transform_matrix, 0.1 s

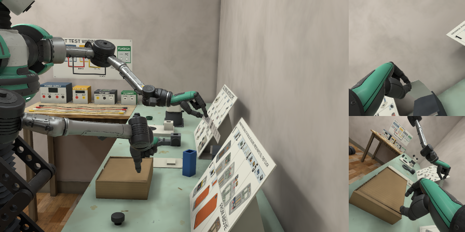R 475 -104 894, -1 34 -94, 2 94 34, 17, tips 15 24 124, 15 69 125, 7 44 75, -10 40 66, -21 39 60. L 690 146 998, 71 -7 -70, -70 7 -71, 0, tips 15 -42 123, 17 -51 124, 7 -45 63, -10 -43 56, -22 -42 50. Base. Camera 578 -1172 1285, 0 98 -22, 100 0 2
right matrix: -1.000 0.017 -0.008 0.475 0.013 0.939 0.344 -0.104 0.013 0.344 -0.939 0.894; gripper: 0.017; thumb: 0.015 0.024 0.124; index: 0.015 0.069 0.125; middle: 0.007 0.044 0.075; ring: -0.010 0.040 0.066; little: -0.021 0.039 0.060
left matrix: -0.101 -0.697 0.710 0.690 -0.995 0.075 -0.068 0.146 -0.005 -0.713 -0.701 0.998; gripper: 0.000; thumb: 0.015 -0.042 0.123; index: 0.017 -0.051 0.124; middle: 0.007 -0.045 0.063; ring: -0.010 -0.043 0.056; little: -0.022 -0.042 0.050
base: 0.000 0.000 0.000

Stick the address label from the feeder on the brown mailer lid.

right matrix: -1.000 0.017 -0.008 0.475 0.013 0.939 0.344 -0.104 0.013 0.344 -0.939 0.893
left matrix: -0.093 -0.698 0.710 0.646 -0.996 0.069 -0.064 0.121 -0.004 -0.713 -0.701 1.006; thumb: 0.019 -0.062 0.114; index: 0.021 -0.031 0.115; little: -0.022 -0.041 0.051
